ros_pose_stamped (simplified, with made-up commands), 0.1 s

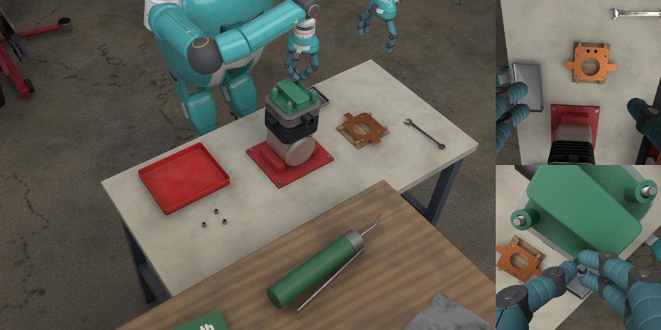R 420 22 299, 0 1 -100, -76 -65 -1, 0, tips 0 -9 145, 12 8 146, -12 8 146. L 455 279 338, 0 -1 -100, 100 -1 0, 95, tips 0 56 145, 12 -56 147, -12 -56 147. Base. Camera 1422 -827 1374, -55 36 -75, 56 83 -1
right_pose: {position: {x: 0.4205, y: 0.0224, z: 0.2991}, orientation: {x: -0.908, y: 0.418, z: 0.001, w: 0.004}}
right_gripper: {position: 0.0000}
right_thumb: {thumb_x: 0.0000, thumb_y: -0.0089, thumb_z: 0.1453}
right_index: {index_x: 0.0115, index_y: 0.0081, index_z: 0.1462}
right_middle: {middle_x: -0.0115, middle_y: 0.0076, middle_z: 0.1462}
left_pose: {position: {x: 0.4546, y: 0.2790, z: 0.3383}, orientation: {x: 0.709, y: 0.705, z: -0.001, w: 0.004}}
left_gripper: {position: 0.0950}
left_thumb: {thumb_x: 0.0000, thumb_y: 0.0563, thumb_z: 0.1452}
left_index: {index_x: 0.0115, index_y: -0.0558, index_z: 0.1466}
left_middle: {middle_x: -0.0115, middle_y: -0.0557, middle_z: 0.1466}
base: {forward: 0.0000, left: 0.0000, turn_left: 0.000}

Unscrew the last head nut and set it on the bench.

right_pose: {position: {x: 0.4199, y: 0.0211, z: 0.2982}, orientation: {x: -0.911, y: 0.412, z: 0.001, w: 0.002}}
right_gripper: {position: 0.0005}
right_thumb: {thumb_x: 0.0000, thumb_y: -0.0049, thumb_z: 0.1438}
right_index: {index_x: 0.0115, index_y: 0.0053, index_z: 0.1453}
right_middle: {middle_x: -0.0115, middle_y: 0.0053, middle_z: 0.1457}
left_pose: {position: {x: 0.4546, y: 0.2786, z: 0.3386}, orientation: {x: 0.709, y: 0.705, z: -0.001, w: 0.004}}
left_gripper: {position: 0.0946}
left_thumb: {thumb_x: 0.0000, thumb_y: 0.0571, thumb_z: 0.1454}
left_index: {index_x: 0.0115, index_y: -0.0553, index_z: 0.1463}
left_middle: {middle_x: -0.0115, middle_y: -0.0553, middle_z: 0.1463}
base: {forward: -0.0001, left: 0.0000, turn_left: 0.000}
